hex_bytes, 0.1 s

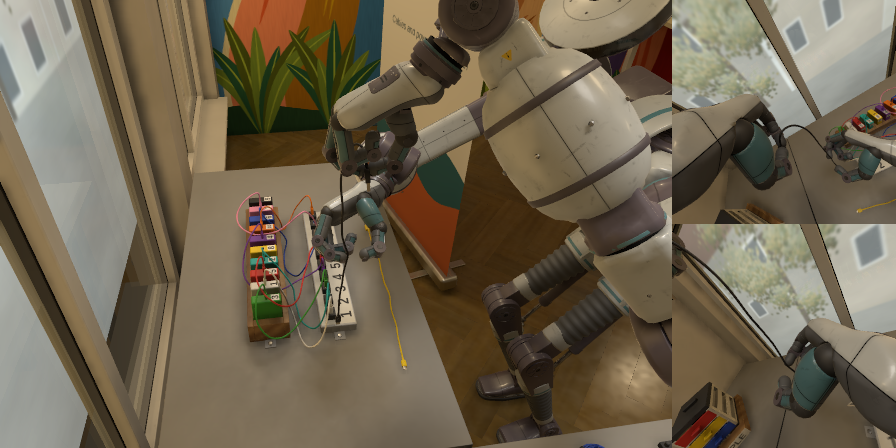R 32 595 655, 14 43 -89, -99 -1 -16, 9, tips 24 37 133, 26 80 135, 9 54 93. L 43 387 604, 0 100 0, 99 0 15, 0, tips 24 -46 133, 28 -68 135, 9 -56 79. Base. Camera 880, 0 61 79, 100 0 0

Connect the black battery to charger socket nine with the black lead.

7F37FC730800800800EC1800800800800800800800800800800800800800800800FF3800800800800800800800800800800800800
